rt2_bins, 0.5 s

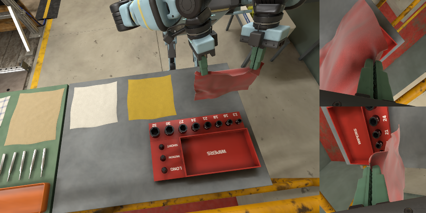R 625 -110 339, 37 20 -91, -92 0 -38, 2. L 624 64 330, 43 4 -90, 76 52 39, 2. Base. Camera 930 -270 775, -42 0 -91, 13 99 -6

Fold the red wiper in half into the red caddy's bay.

0 127 131 129 130 128 130 255 127 125 129 126 128 126 255 128 128 128
